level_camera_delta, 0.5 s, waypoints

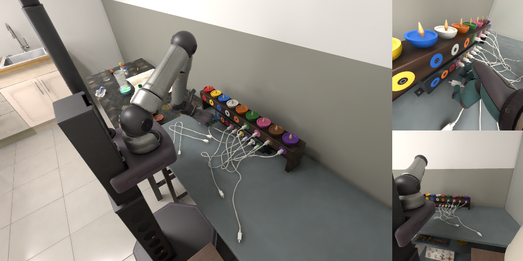R -2 753 939, 39 86 34, 79 -11 -61, 1, tips 18 35 107, 19 58 109, 7 44 63, -10 41 57, -22 41 52. Base. Camera 801, -9 65 75, 99 13 0

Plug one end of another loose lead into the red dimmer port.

R543520462495538495499t503525483i505477482m500500499r499500500l500501499
